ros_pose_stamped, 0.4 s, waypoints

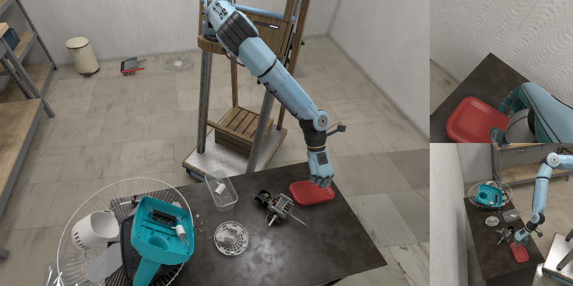R 540 589 91, -4 4 -100, 71 71 0, 16, tips 15 25 124, 15 69 125, 6 43 74, -10 40 66, -21 39 60. Camera 1162 530 854, -56 -36 -74, -53 85 -1
pose: {position: {x: 0.5401, y: 0.5894, z: 0.0914}, orientation: {x: -0.382, y: -0.924, z: -0.012, w: 0.026}}
gripper: {position: 0.0164}
thumb: {thumb_x: 0.0149, thumb_y: 0.0247, thumb_z: 0.1238}
index: {index_x: 0.0152, index_y: 0.0690, index_z: 0.1250}
middle: {middle_x: 0.0062, middle_y: 0.0432, middle_z: 0.0739}
ring: {ring_x: -0.0096, ring_y: 0.0404, ring_z: 0.0661}
little: {little_x: -0.0214, little_y: 0.0390, little_z: 0.0595}

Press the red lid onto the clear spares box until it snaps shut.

pose: {position: {x: 0.5410, y: 0.5884, z: 0.0848}, orientation: {x: -0.383, y: -0.923, z: -0.014, w: 0.026}}
gripper: {position: 0.0166}
thumb: {thumb_x: 0.0150, thumb_y: 0.0245, thumb_z: 0.1238}
index: {index_x: 0.0151, index_y: 0.0686, index_z: 0.1249}
middle: {middle_x: 0.0061, middle_y: 0.0434, middle_z: 0.0742}
ring: {ring_x: -0.0104, ring_y: 0.0404, ring_z: 0.0660}
little: {little_x: -0.0207, little_y: 0.0391, little_z: 0.0590}
